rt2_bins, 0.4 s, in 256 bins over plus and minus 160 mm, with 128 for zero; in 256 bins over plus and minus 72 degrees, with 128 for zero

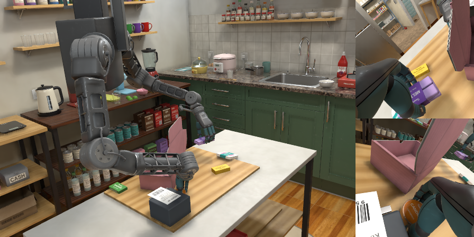R 293 -106 29, -13 0 -99, -2 100 0, 51, tips 15 14 124, 21 80 125, 4 80 125, -12 74 122. L 420 243 129, 1 0 -100, -52 86 -1, 43, tips 16 -17 124, 21 -74 125, 4 -75 125, -13 -73 122. Base. Camera 358 -1312 768, -4 95 -32, 100 2 -7

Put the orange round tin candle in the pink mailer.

0 128 128 128 128 128 128 157 128 128 128 128 128 128 128 128 128 128 128 128 60 157 128 128 128 148 180 128 128 128 128 128 128 128 128 128 128 128 128 128 128 128
